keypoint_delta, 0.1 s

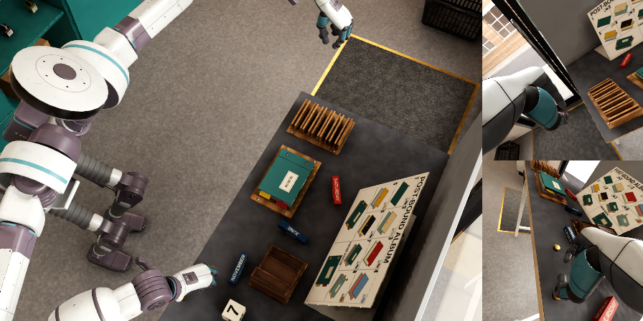R -150 1492 406, 0 100 0, 90 0 43, 15, tips 24 33 133, 26 83 135, 9 54 93. L 269 1249 1128, -1 100 -1, -87 0 49, 2, tips 21 -41 153, 24 -74 155, 9 -54 92. Base. Camera 2372, -1 87 49, 100 1 0

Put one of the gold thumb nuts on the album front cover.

R507491509t500499500i500500500m500501499 L500500500497501502504501497t500501501i500500500m500500500 B500500500
